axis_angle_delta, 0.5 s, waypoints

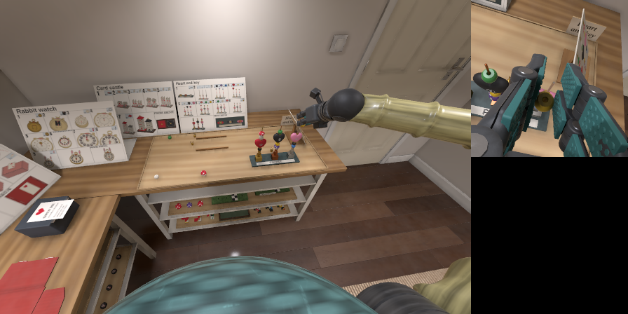R 696 -362 266, 75 0 -66, 1 -100 0, 19. Base. Head -7 45. Camera 131 -11 651, 70 -9 -71, -12 -99 0

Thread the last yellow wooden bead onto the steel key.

position: 3.1 -0.9 -0.4; rotation: -0.78 0.58 0.24 0.1; gripper: 1.4
base: 0.0 0.0 0.0
